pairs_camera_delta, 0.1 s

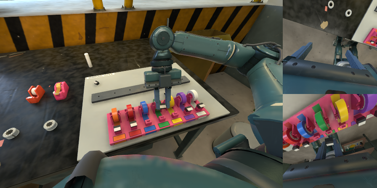R 75 39 383, 9 94 34, 99 -11 4, 23. L -409 51 99, 0 71 70, 93 -26 26, 110. Base. Head -22 45. Camera 417, 0 -71 -70

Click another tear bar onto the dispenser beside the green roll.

R: position x=+6 y=+22 z=+10 rotation rx=-4.5 ry=-7.8 rz=-5.2 grip=-23 | L: position x=+0 y=+0 z=+0 | base forward=+0 left=+0 turn_left=+0.0
